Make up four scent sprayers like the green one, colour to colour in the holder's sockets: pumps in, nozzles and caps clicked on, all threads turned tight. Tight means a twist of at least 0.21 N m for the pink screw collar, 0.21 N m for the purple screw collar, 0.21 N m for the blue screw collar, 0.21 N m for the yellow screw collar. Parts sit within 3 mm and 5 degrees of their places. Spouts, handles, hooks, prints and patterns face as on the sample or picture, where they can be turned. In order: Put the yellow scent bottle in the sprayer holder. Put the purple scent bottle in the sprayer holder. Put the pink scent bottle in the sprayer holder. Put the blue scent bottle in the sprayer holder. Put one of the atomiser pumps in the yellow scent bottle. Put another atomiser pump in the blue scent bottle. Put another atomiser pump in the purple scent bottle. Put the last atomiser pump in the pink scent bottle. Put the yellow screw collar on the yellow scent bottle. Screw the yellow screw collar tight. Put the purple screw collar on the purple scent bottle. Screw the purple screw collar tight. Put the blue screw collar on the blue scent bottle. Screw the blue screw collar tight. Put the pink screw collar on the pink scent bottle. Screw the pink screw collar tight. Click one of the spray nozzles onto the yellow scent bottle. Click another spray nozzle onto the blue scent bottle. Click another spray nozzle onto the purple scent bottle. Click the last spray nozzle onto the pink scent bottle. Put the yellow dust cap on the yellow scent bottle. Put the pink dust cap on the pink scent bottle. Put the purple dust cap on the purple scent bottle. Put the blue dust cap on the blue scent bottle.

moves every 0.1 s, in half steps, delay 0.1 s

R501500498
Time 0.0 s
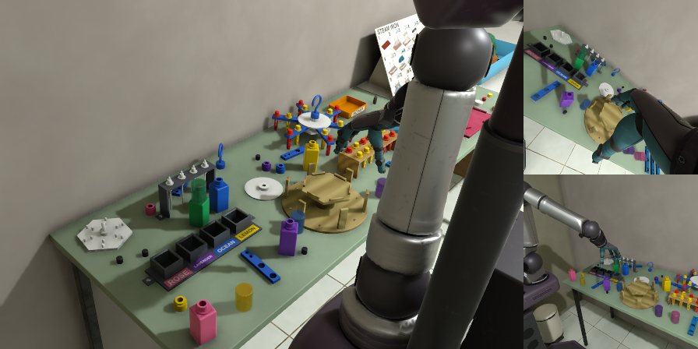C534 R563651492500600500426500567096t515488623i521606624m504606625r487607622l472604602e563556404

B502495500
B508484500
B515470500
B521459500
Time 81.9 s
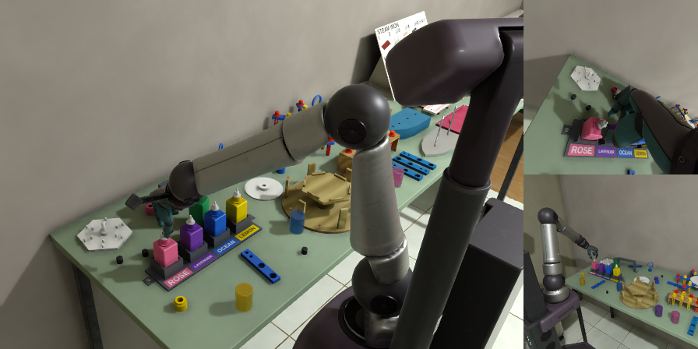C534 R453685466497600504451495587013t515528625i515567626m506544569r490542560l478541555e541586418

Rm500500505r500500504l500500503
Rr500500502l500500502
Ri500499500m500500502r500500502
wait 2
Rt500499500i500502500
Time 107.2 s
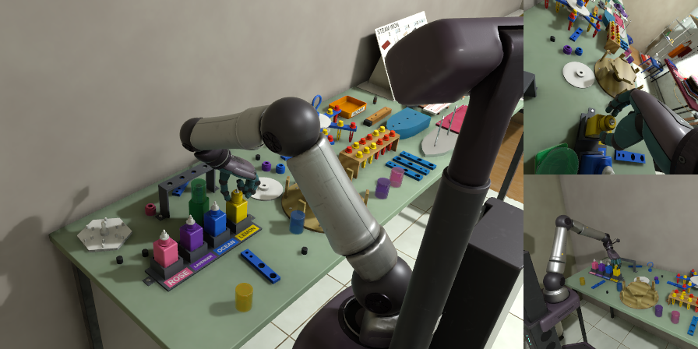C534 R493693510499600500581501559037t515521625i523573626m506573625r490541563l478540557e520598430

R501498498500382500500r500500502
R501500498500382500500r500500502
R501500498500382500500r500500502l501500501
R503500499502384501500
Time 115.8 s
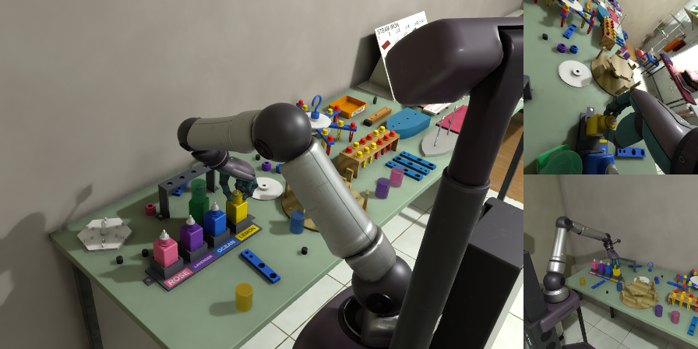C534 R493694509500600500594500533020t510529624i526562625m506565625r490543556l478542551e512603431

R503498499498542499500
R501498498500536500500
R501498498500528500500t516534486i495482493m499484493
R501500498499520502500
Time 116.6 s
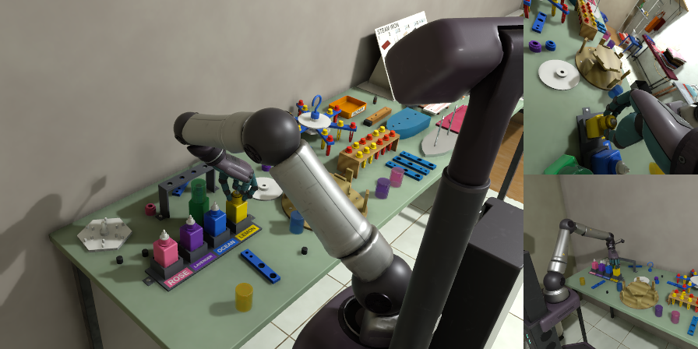C534 R493694509500600500599499515020t510529624i525562625m506565625r490543556l478542551e509606434

hold
Rt514527491i496486495m500487495
R503500499500498500500t504510498i498495499m500495499
Rt498499500i500501500m500501500
R503500499499498502500t499497500i500503500m500503500
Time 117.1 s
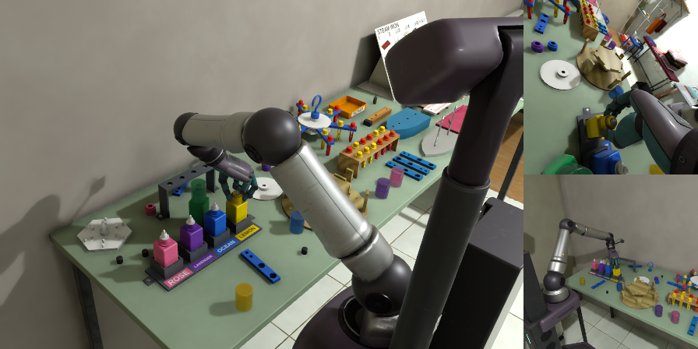C534 R493693509501600500599499516023t509527624i525563625m506567626r490543556l478542551e509606434

R503498499t500496500i500505500m500505500
R504484502t503490500i500513500m500511500r500498504l501498502
R504470510500496500500t504491500i499512500m500509500r500499504l501498505
R513462536500478500500t504495500i499507500m500503500r500498507l500499504
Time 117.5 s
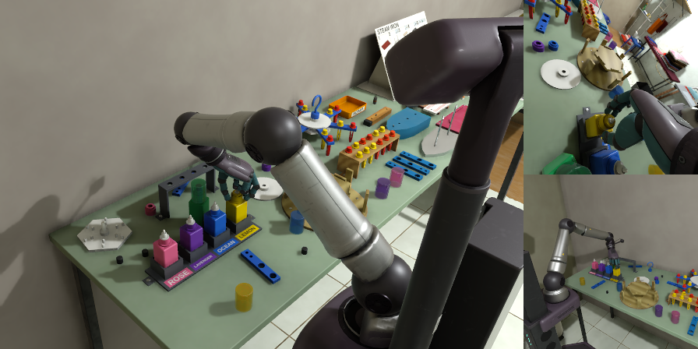C534 R493691510500600500598500518043t512518624i525575625m506577625r490541559l479540554e510605434

R523464566500456500500l500499503
R534474605500426500500t502501500r500500504
R542486632500404500500t501501500r500500502l500500502
R547494654502390501500r500500502l500500502
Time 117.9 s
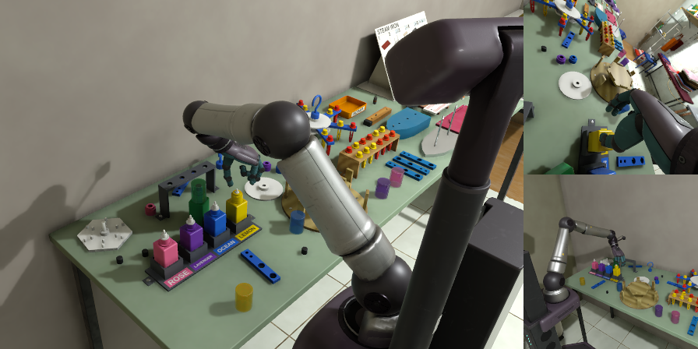C534 R498687527500600499583501555042t515518624i524575625m506575625r490541564l478539557e515603437

R550496661502384501500r500500502
R550500666502380501500r500500502l500500502
R551506664501380503500
R549516659502384501500
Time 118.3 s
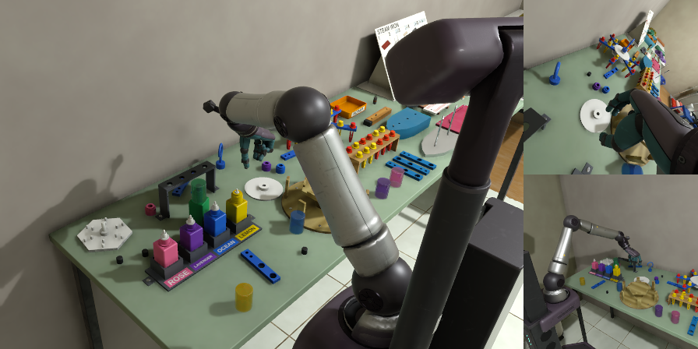C534 R505688553500600497532503595041t515519624i524575625m506575625r490541566l478539559e526600449

R547524652504390502500l501500501
R544542639504400502500
R542562628505410504500
R535576599505430504500
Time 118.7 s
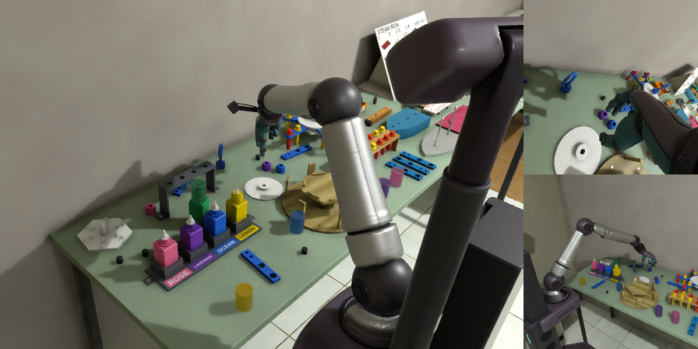C534 R511694573502600498483503598041t515519624i524575625m506575626r490541566l479539560e545607470

R525584569504452506500
R515574537503474503500
R506560516501488503500
R502536505
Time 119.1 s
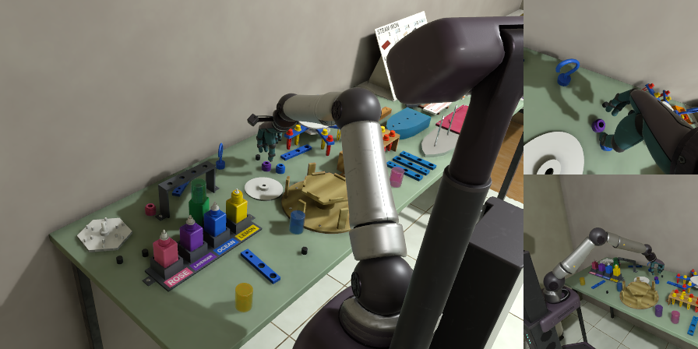C534 R514708582501600499462501593041t515519624i524575625m506575626r490541566l479539560e555618482

hold
R501506498
hold
hold
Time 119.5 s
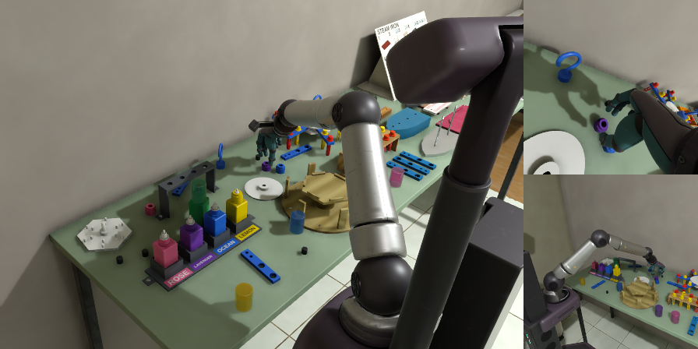C534 R514709582500600499462501593041t515519624i524575625m506575626r490541566l479539560e556619483

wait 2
R500508496
R500518496502498501500
R502530496
R501534498
R501530498
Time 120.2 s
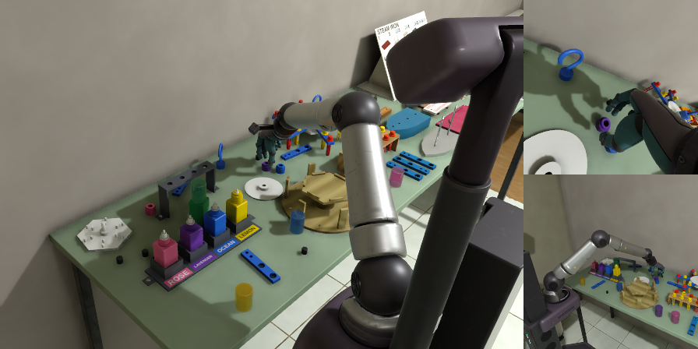C534 R514713582500600500461500592041t515519624i524575625m506575626r490541566l479539560e556620484

R501522498
R501512498
hold
hold
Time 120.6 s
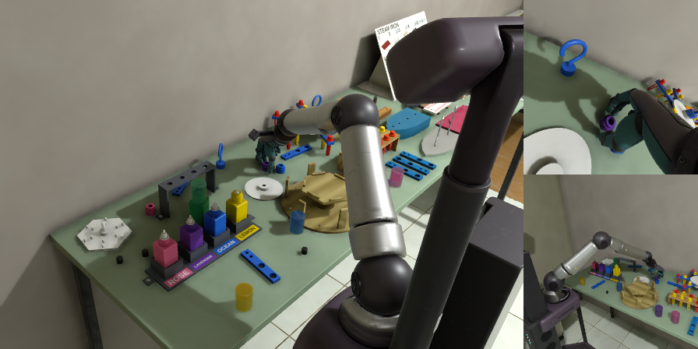C534 R514716582500600500461500592041t515519624i524575625m506575626r490541566l479539560e556622485

hold
hold
Rt500505500i499495500m500495500
hold
Ri500495500m500495500
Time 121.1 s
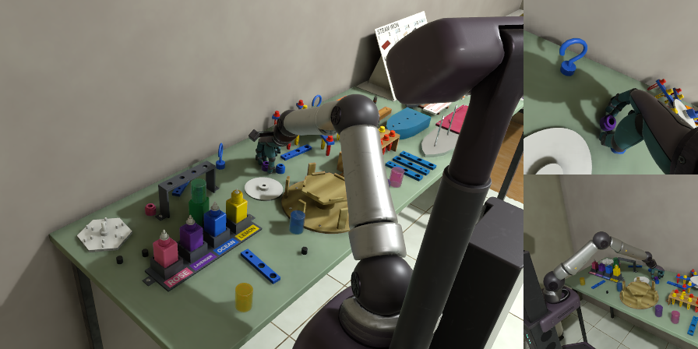C534 R514717582500600500461500592033t515522624i523571625m506571626r490541566l479539560e556622485

Rt500504500i500495500m500494500
Rt500504500i500495500m500495500
Ri500495500m500494500
Rt500501500i500494500m500497500
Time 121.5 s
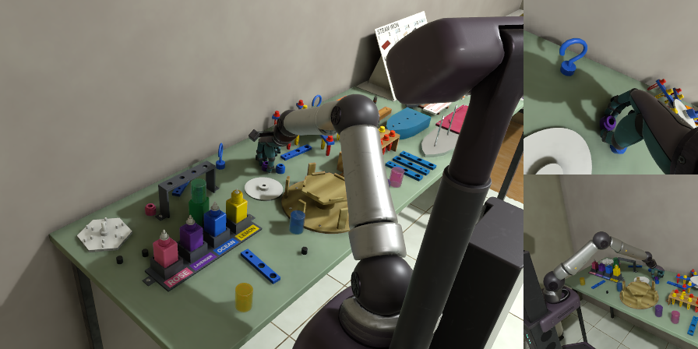C534 R514717582500600500461500592026t515525624i524566626m506566626r490541566l479539560e556622485

Rt500499500i500494500m500500499
Rt500502500i500499500m500498499
Rt501509498i499498499m500495498r500500499l500500499
Rt502516496i499496498m500493498r500500497l500500497
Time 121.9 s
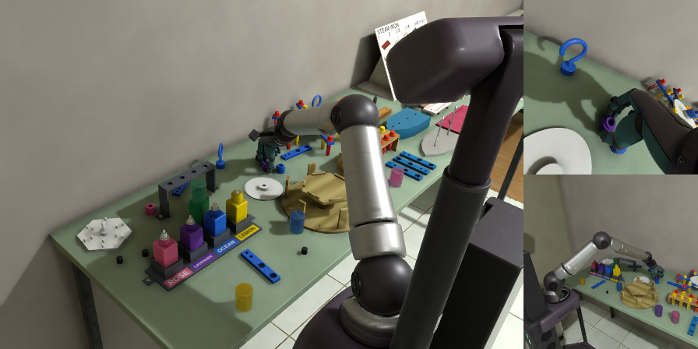C534 R514716582500600500461500592025t515524625i524564626m506565625r490541566l479539559e556622485

Rt501512497m500494498
R501490498t501513497i499494498m500494498r500500497
R501476498m500493498r500500497l501501498
R498450495500498500500l501501498
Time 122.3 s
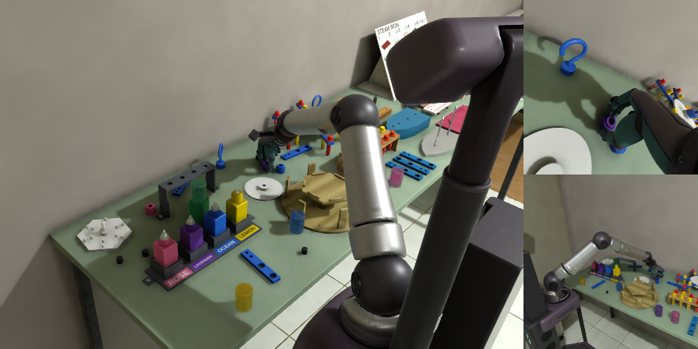C534 R514715582500600500461500592023t515526624i524564625m507564625r490541562l479540556e556621485

R496422490500494500500r500500497l501501498
R489396474500482500500t501513497m499493497r499500497l500500498
R480378455500464500500t501514497i499494498l500500498
R471374429500444500500m499492497r500501497l500500498e570452462
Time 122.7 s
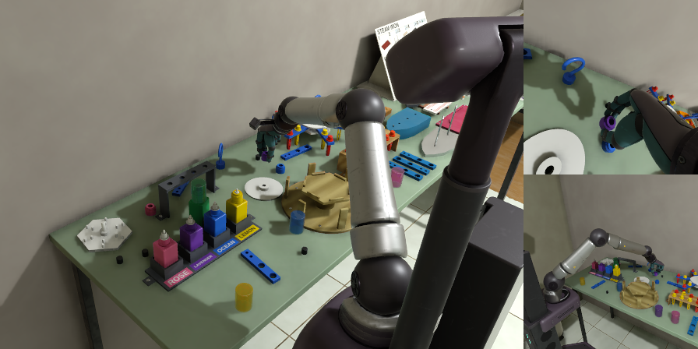C534 R513701579500600500454500589023t515526624i523564625m506564625r490540559l479540554e559615480

R459384407500426500500t501515496i499493498l500500498e581460467
R451402389499412502500t501517495i499492498m500492497r500501498l500501498
R443420377499400502500r499501498
R438440368499394502500m500491497
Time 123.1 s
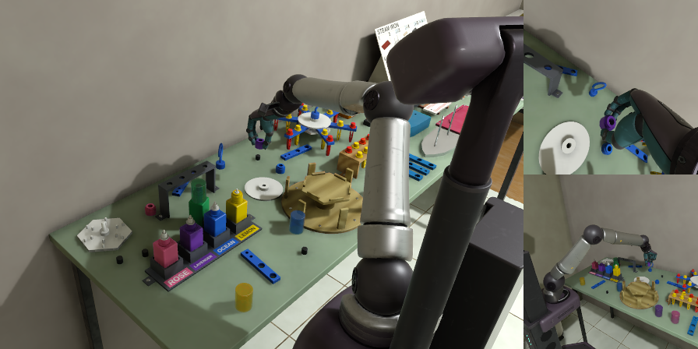C534 R505685563500600500420500560022t515526624i524564625m506564625r490542557l478541551e572609475

R436454361499388502500r500501499
R435468358499386502500
R434480356497384501500
R434488356497384501500
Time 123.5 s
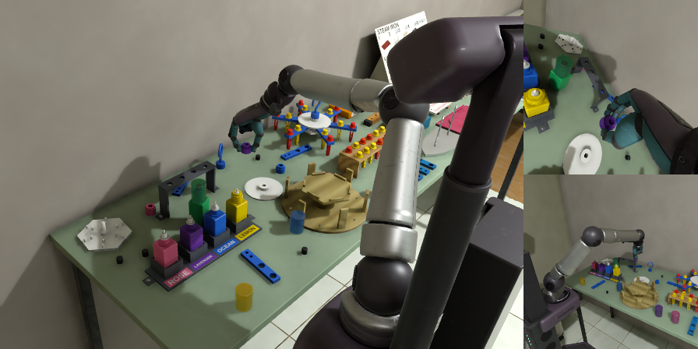C534 R495679541500600501400500502022t515527624i524564625m506564625r490542556l478541551e577610476

R432494355497384501500
R434498356497384501500
R434500356497382501500
R434502356498382499500
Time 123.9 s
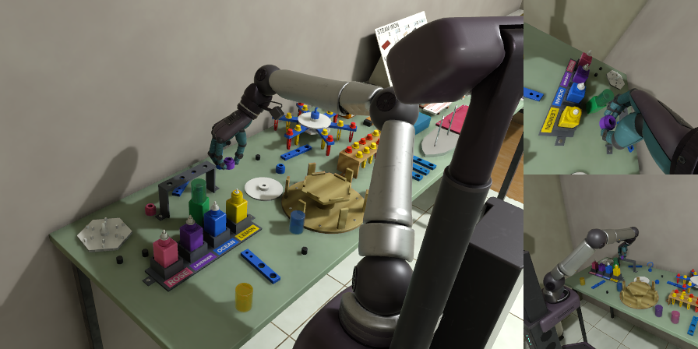C534 R484678518500600501419500442022t515527624i524564625m506564625r490542556l478541551e571615481

R435504354498382499500
R437506359498388499500
R440506367498394499500
R448508381498406499500e404532508
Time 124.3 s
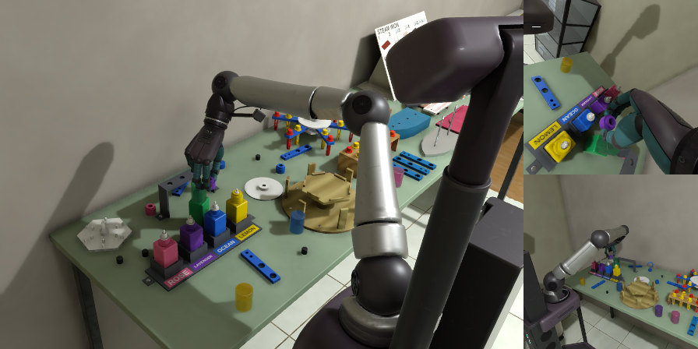C534 R474679496500600500470500405022t515527624i524564625m506564625r490542556l478541551e557619484

R455510399500420500500
R467514423500440500500
R479518450500460500500
R490518472
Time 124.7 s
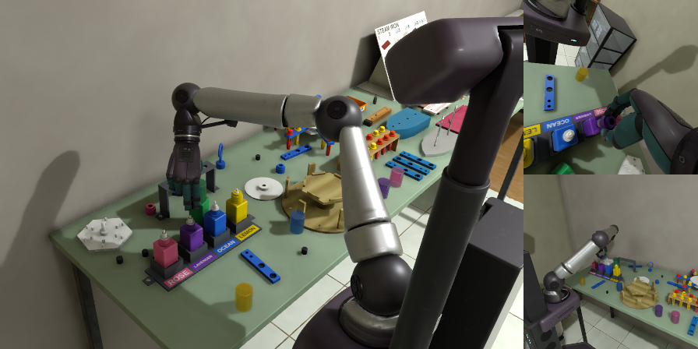C534 R467681481500600501510501400022t515527624i524564625m506564625r490542556l478541551e545623484

hold
R500506496
hold
hold
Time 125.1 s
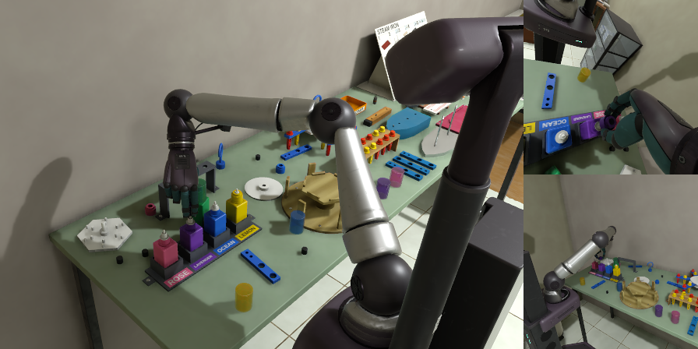C534 R466683480500600500512500401022t515527624i524564625m506564625r490542556l478541551e544624484

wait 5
R504498502
hold
hold
hold
